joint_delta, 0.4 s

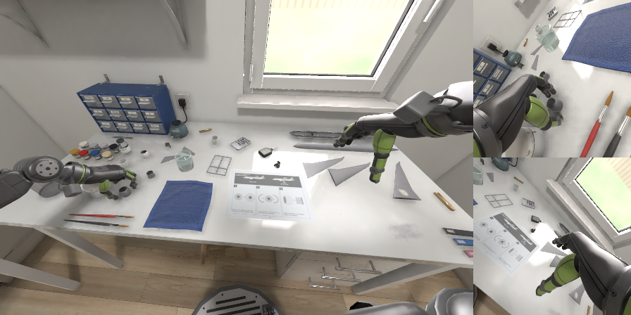R joints 71 88 -28 134 -87 95 -134, 328 -326 249, 0 0 -100, 100 0 0, 96, tips 15 -12 123, 21 106 124, 4 106 125, -13 107 122, -28 104 102. L joints 76 71 -84 93 101 -49 -29, 501 341 22, 0 1 -100, -72 69 1, 48, tips 15 -15 124, 24 -78 125, 6 -79 125, -10 -40 66, -22 -39 59. Torso joints 274. Base. Camera 103 -12 499, 73 -11 -68, -15 -99 0

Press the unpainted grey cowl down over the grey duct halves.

L500500500501500500501488t500494500i500506500m500506500r500500500l500500499 B500500500
